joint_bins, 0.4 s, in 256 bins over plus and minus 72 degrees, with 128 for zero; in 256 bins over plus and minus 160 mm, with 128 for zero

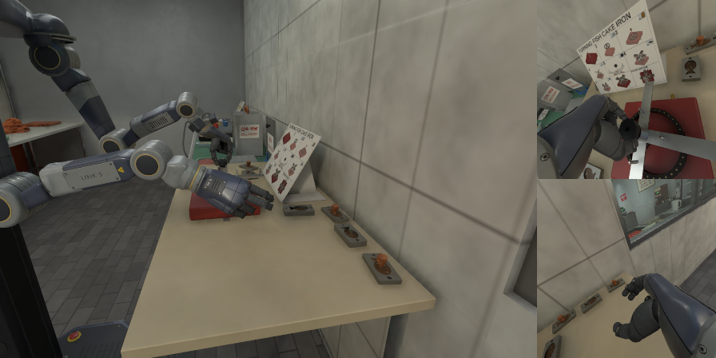R joints 3 15 5 87 3 -39 63, 639 -238 200, 65 49 -57, 60 -80 0, 51, tips 15 14 124, 24 79 125, 6 80 125, -10 41 66, -21 39 60. L joints 3 29 -18 85 -18 -88 46, 572 191 178, 0 -1 -100, -83 -56 0, 19, tips 16 -23 124, 15 -71 125, 6 -43 64, -10 -41 57, -22 -41 52. Torso joints 701. Base. Camera 554 -804 443, 18 93 -33, 98 -19 0

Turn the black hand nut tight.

128 128 128 128 128 128 128 134 128 128 128 128 128 128 128 128 128 128 128 128 128 128 128 154 128 125 128 190 143 30 13 127 129 128 128 128 128 128 127 128 128 127 127 128 127 128 127 128 128 128
